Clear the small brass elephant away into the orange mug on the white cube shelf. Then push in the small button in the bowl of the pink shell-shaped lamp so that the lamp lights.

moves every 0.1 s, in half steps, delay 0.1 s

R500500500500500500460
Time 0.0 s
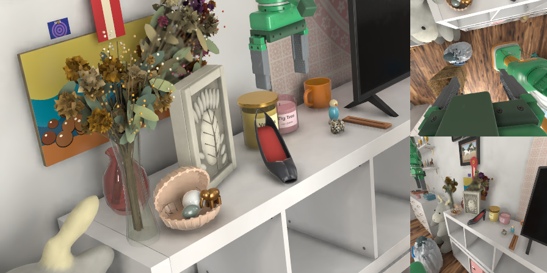C521 R522599552500600500574500567094e589520558

R495510506500508500460
R485526516501520501460
R473546529504534504460
R460562539506546505500
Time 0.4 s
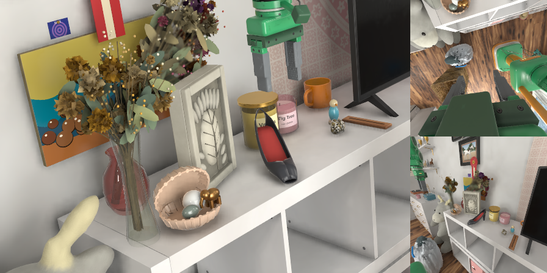C521 R520603554499600501581500559058e587521559

R455574545506556505500
R452578551504560507500
R449578554506562508500
R449580554507564507500
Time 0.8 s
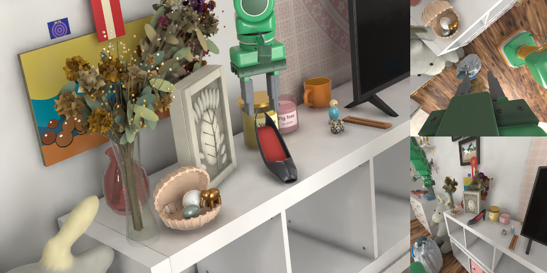C521 R510619564497600505598502522040e578528558

R449582554506564508500
R451582555506564508500
R448578555507564510500
R449578554507562507500
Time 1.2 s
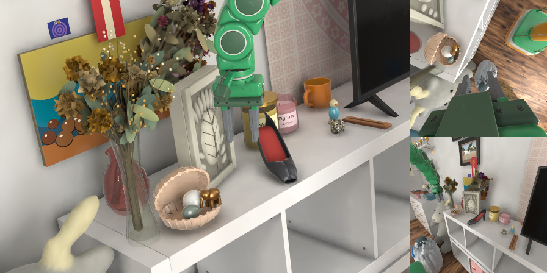C521 R499636576497599512597506475040e565540559

R452578554507562507500
R452572551506560508500
R458566545504550507500
R469550536504540507500
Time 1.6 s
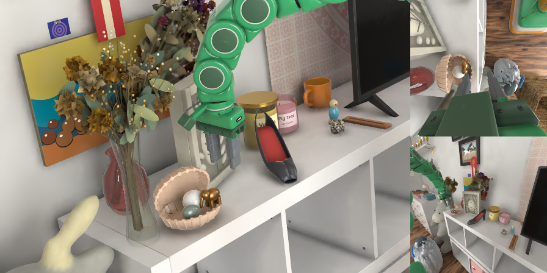C521 R489653587500599517576511436040e550553562

R478530523503526506500
R489514512502512504500
hold
hold
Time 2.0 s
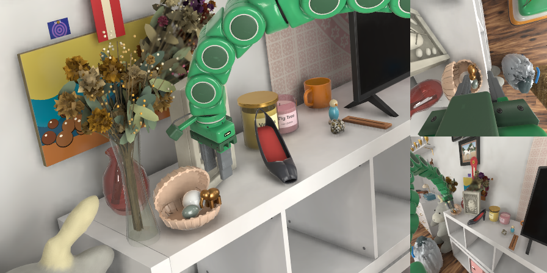C521 R485658591500598519564515425040e544560565

R499500499500500500500
hold
hold
R500500503
R493512510
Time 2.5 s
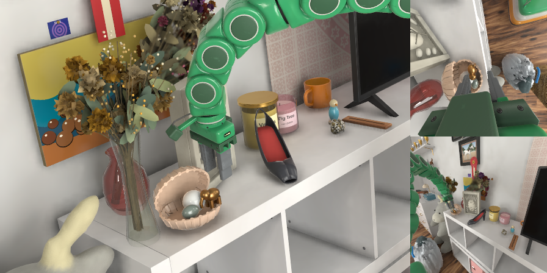C521 R485658591500598519564515425040e544560565

R486524517
R485536522
R487540523500498500500
R492542520
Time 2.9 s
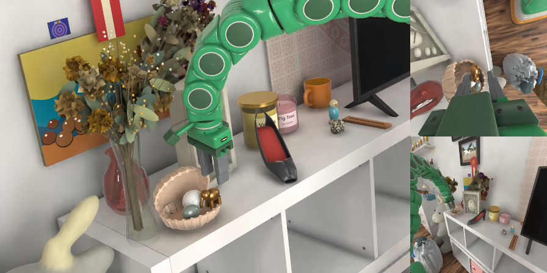C521 R483663594500598519564515425040e541564568

R495542514
R498540511
R497532509
R499518504
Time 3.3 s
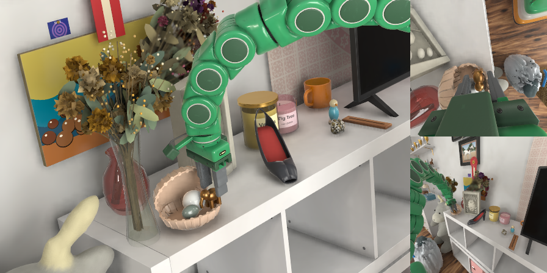C521 R481672597500598519565514425040e537570571

hold
hold
hold
hold
hold
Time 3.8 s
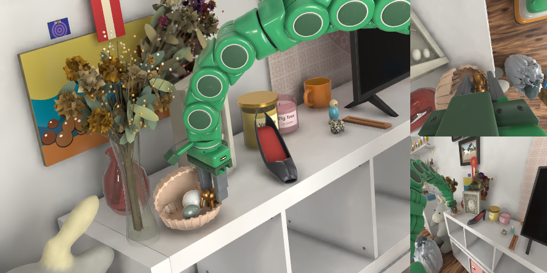C521 R481675598500598519565515425040e537571572

R500500500500500500460
hold
hold
R500498500
hold
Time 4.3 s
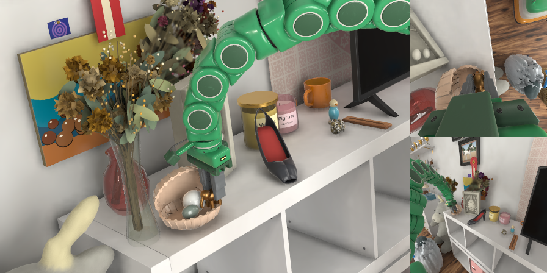C521 R481675598500598519565515425024e537571572

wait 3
R503478494
R505454489
R511438494
R520434508
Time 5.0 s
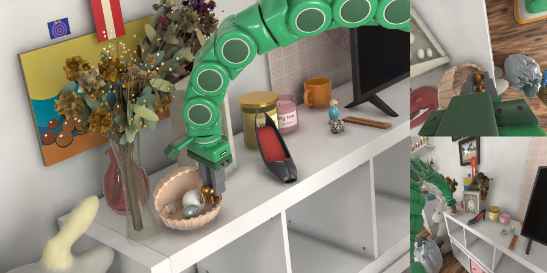C521 R482670597499598519565515425024e538568570

R536440534500500497500
R553450561501498496500
R562458577501498496500
R565464583501498496500
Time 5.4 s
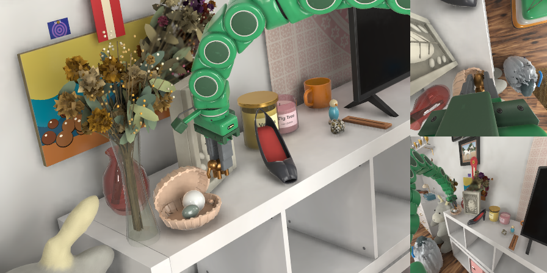C521 R489657603500598519566514426024e546558573

R566466587501498493500e539462555
R565464588
R564468590501498496500
R562472594503498494500
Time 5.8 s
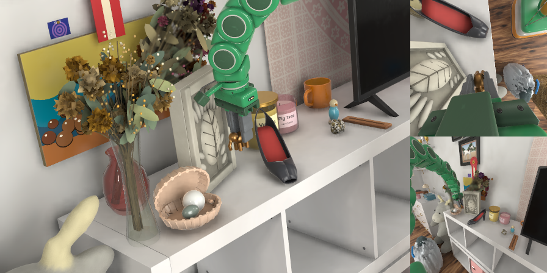C521 R502650621503598519567512427024e555550584

R561478596501498493500
R558480599501498493500
R554484600501498496500
R553488602501498496500
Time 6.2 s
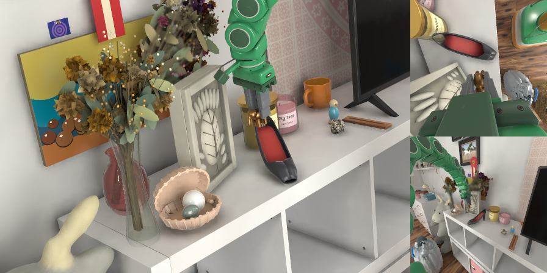C521 R515644642506598520569510428024e562546597

R550492605501498496500
R547496605503498494500
R543500606503498494500
R540502606501496496500
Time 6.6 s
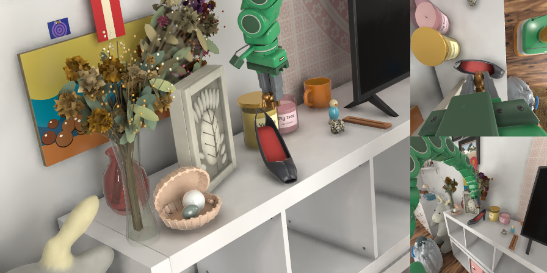C521 R525642663508598520570509429024e567545613

R539504608
R536504608503498497500
R537506609504498496500
R539504608501498496500
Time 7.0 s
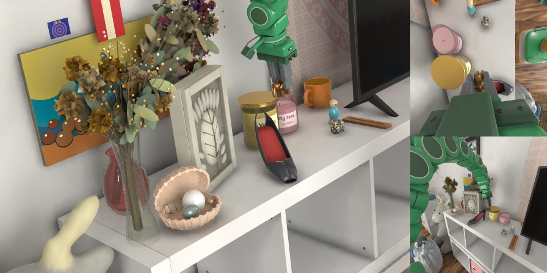C521 R533643686511597521572507431024e570548630

R537504606501498496500
R537506606501496496500
R539506608503496497500
R539510608503498497500
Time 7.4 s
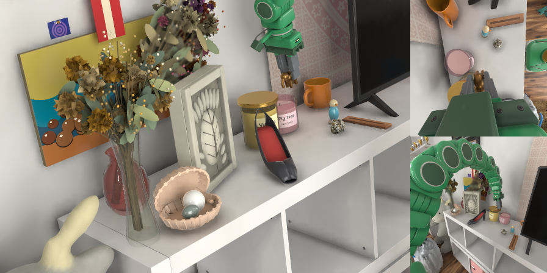C521 R541644709513597521573505432024e573553647

R540516606501498496500
R542516605503498497500
R543524601501498496500
R544524602504496496500
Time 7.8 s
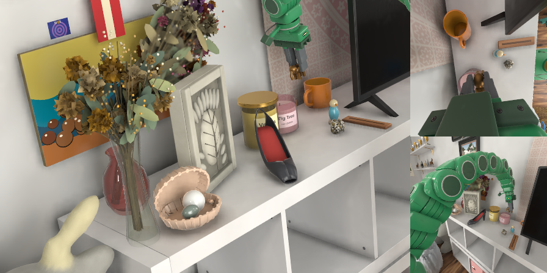C521 R549647731515596522574503433024e576562664

R546530600504496496500
R547534596501498496500
R545534592501498496500
R542536586
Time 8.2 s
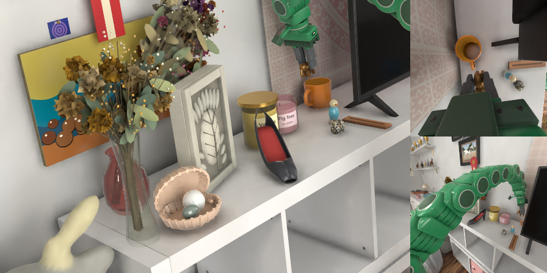C521 R559652753518596523576501435024e579575679

R533528573503498497500
R527520556
R514514532501498499500
R506504514
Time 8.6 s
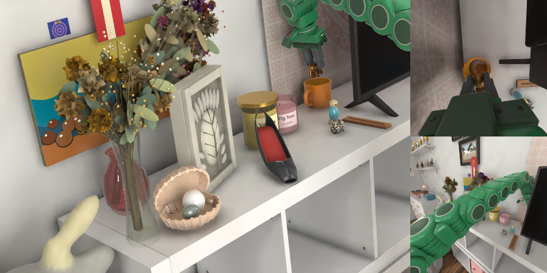C521 R566658768520595523576500436024e581589691

hold
hold
hold
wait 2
R502518504
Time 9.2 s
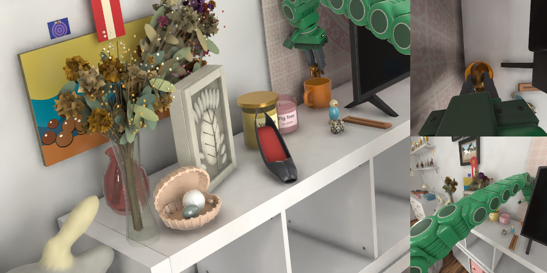C521 R567659770520595524577500436024e582591692

R503538508
R503550508
R502554504
R501556499
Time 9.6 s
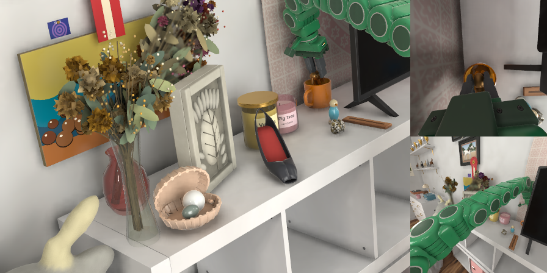C521 R568667771520595524577500436024e582594694

R500552500
R499546501
R500542500
R501526499
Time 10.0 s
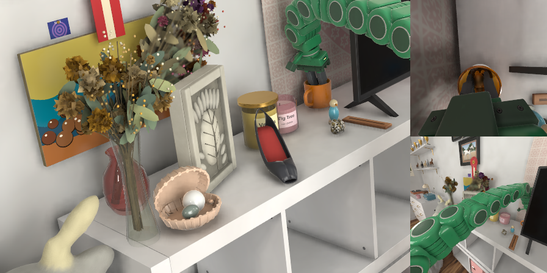C521 R568678772520595524577500436024e581599695

hold
hold
hold
hold
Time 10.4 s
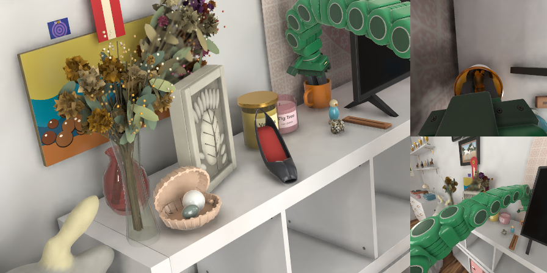C521 R568681771520595524577500436024e581601695

hold
R499500501500500500510
R500500500500500500506
hold
R499498499
hold
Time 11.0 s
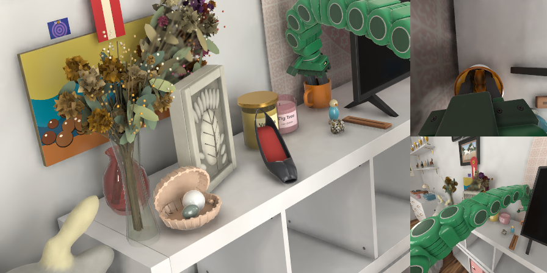C521 R568681772520595524577500436030e581601695

hold
hold
R499478499
R496454493
R490434488
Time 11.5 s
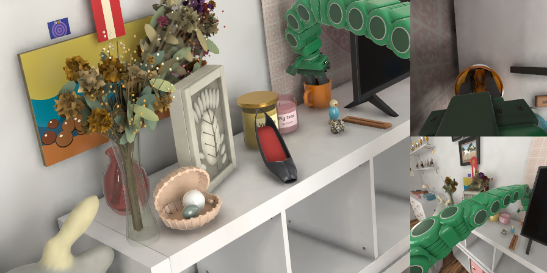C521 R568679771520595524577500436030e581600695

R485426478
R473428453
R462438429
R456450412
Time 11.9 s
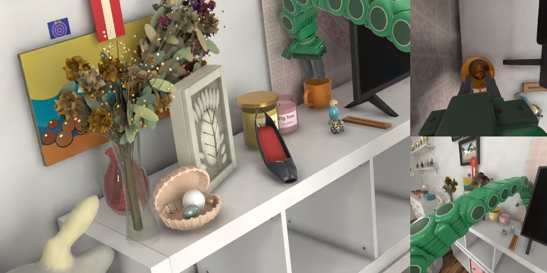C521 R564665766519595524577500436030e580589689

R456458404
R456464401
R454466400
R454474397497496500500
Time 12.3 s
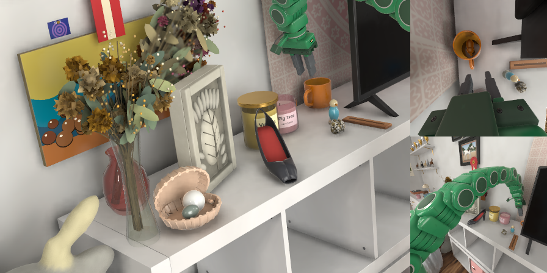C521 R555655746519595525577501436030e576573674

R456476398497492500500
R457486394497488500500
R457484394499482501500
R457490394497478503500
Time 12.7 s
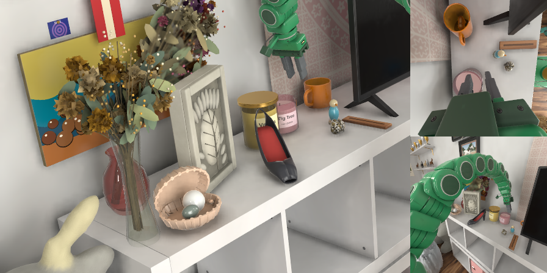C521 R546650724518595525580500441030e572561657

R461492392496478502500
R460494394496478502500
R460498391496478502500
R457494391497478503500
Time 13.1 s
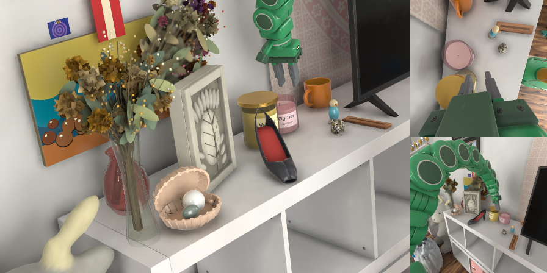C521 R537649701513596527589501455030e570554639

R458496390497478503500
R458496392496476502500
R458494392496476502500e496480431
R458498392496478502500e495484432
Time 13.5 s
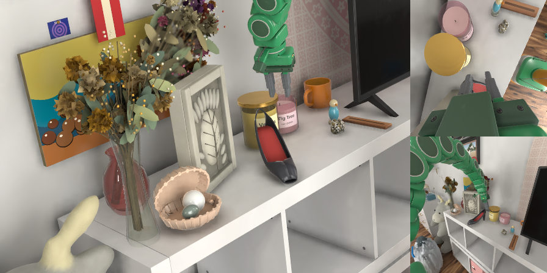C521 R529647678507596527595502470030e568548621

R456500392497478503500e492488432
R451500394497478503500e488492434
R448502394496478502500e484496435
R447506396497478500500e481500438
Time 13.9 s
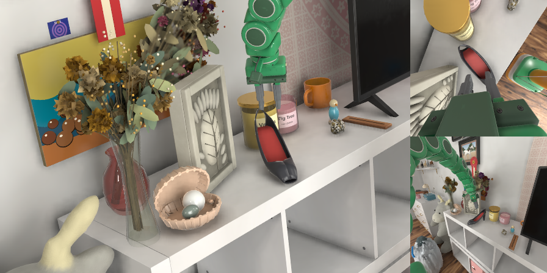C521 R519647655501596527599503486030e566546605

R446508397499476501500e480502440
R442510399497476503500
R439512401496478502500
R437514403496478502500
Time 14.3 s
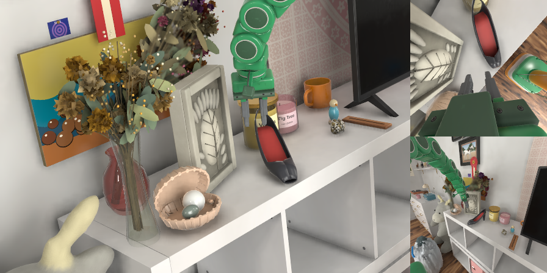C521 R508649633496597526600503503030e562546592

R436516404497478503500
R435518403497476503500
R435520406497476503500
R434528416497478503500
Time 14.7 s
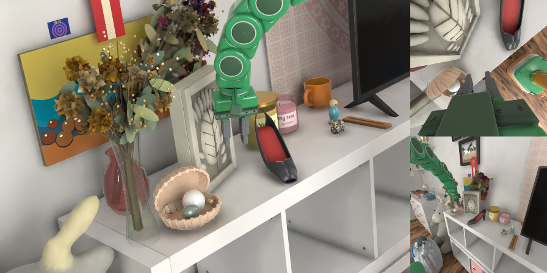C521 R495652612491597523598505520030e555549580

R434538433497480503500
R448544465497486503500
R466546493
R482534505
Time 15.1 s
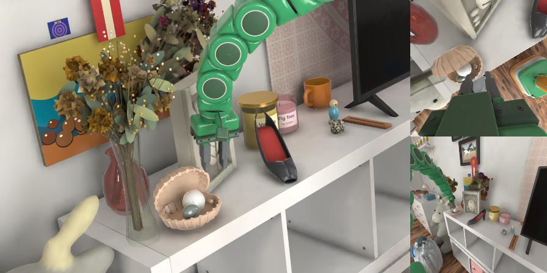C521 R482659598487597521594506533030e547556573

R493514504
hold
hold
hold
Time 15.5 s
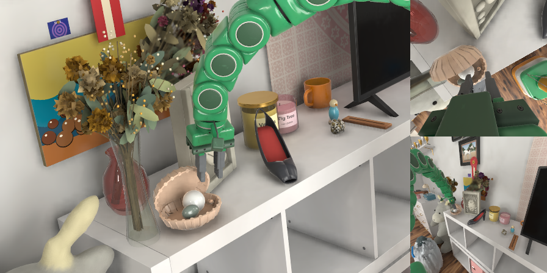C521 R480664599486597520594507533030e544560574

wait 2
R499514504500500500470
R497528506
R499536507
R496534507500502500500
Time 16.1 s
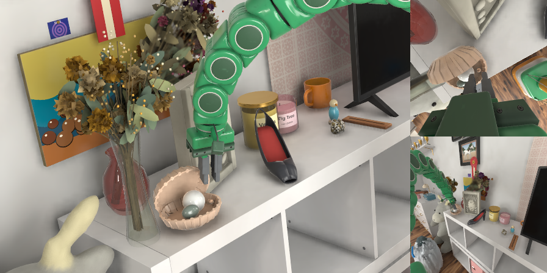C521 R480667599486597520594507533009e543561575

R495534509
R495532509
R496530507
R497524503
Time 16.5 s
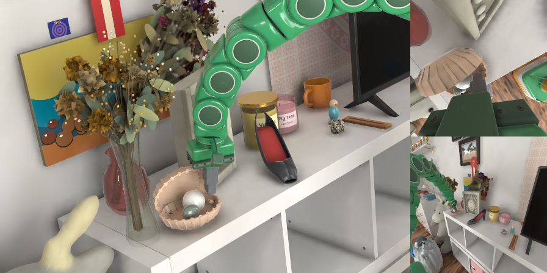C521 R479674601487597520594506533000e539566576

R499522501
R501520501
R501514501
R501504501
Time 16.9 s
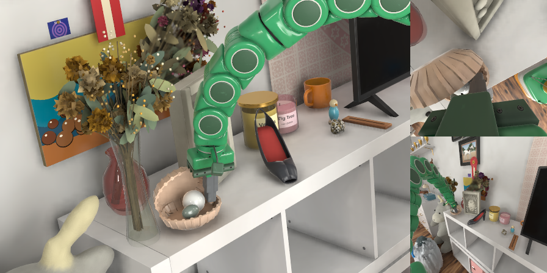C521 R478679602486597520594507533000e538569576

R501488499
R503470497
R507452493
R508442488
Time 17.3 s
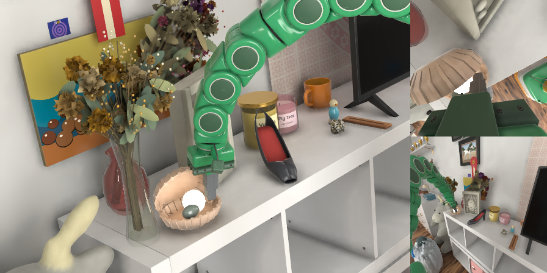C521 R478676601486597520594507533000e539568576

R507448487
R507460490
R505478494
R501492499
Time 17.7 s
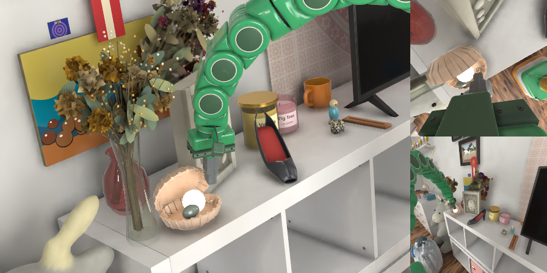C521 R480666599486597520594507533000e543561574

R500498500
hold
hold
hold
R507486493500500500540
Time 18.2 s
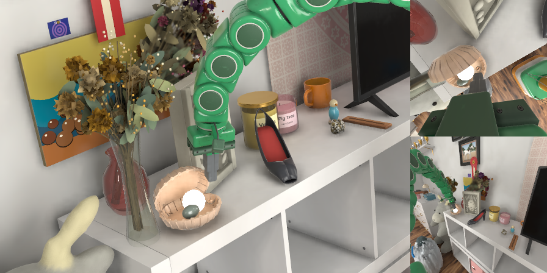C521 R480665599486597520594507533000e544560574

R514470483500500500540
R520460475500500500540
R523456470500500500540
R527456465500500500540
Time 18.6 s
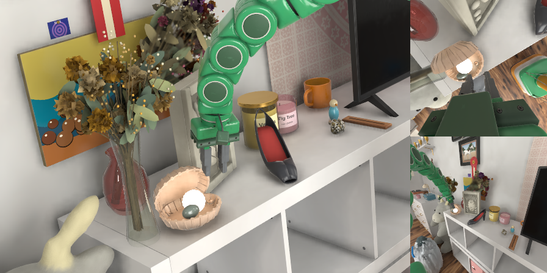C521 R484658595486597520594507533035e547556571

R530458462500500500540e536466476
R531462461500500500538
R533468459
R530474465
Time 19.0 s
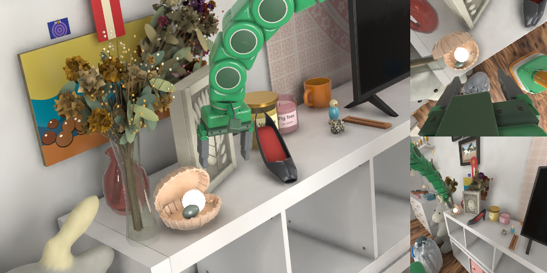C521 R490650587486597520594507533092e556549565

R525480474500500497500
R514490485
hold
hold
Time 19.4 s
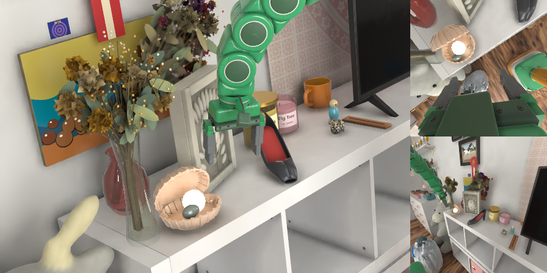C521 R494646582486597520594506533094e561545560

hold
hold
hold
hold
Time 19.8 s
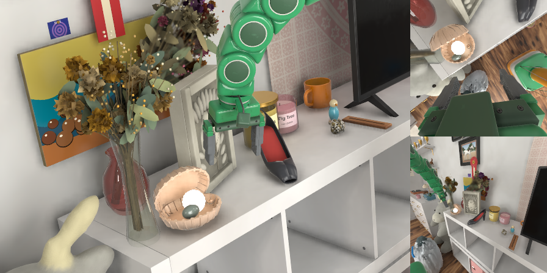C521 R494646582487597520594506533094e561545560

hold
hold
hold
hold
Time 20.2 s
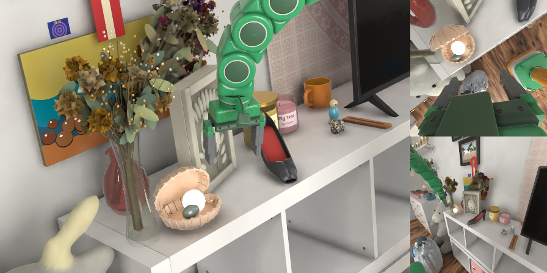C521 R494647582487597520594506533094e561545561

hold
hold
hold
hold
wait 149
done
